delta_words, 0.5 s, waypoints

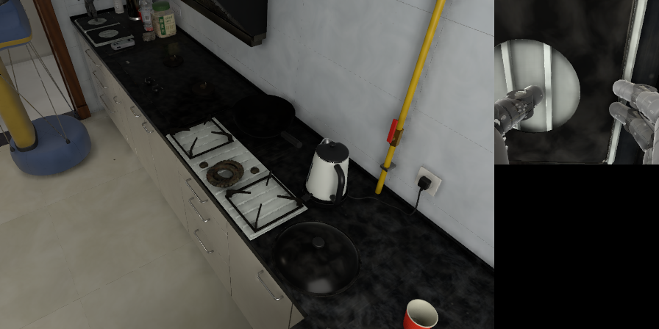R -1140 1081 2808, 1 100 1, -54 0 84, 83, tips 0 -52 177, 15 53 178, -15 54 178. Base. Camera 1114, 0 68 74, 100 1 0

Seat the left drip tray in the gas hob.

R right 2 down 5 near 4 tipnear 2 tipright 1 close 14i500485499m500488500
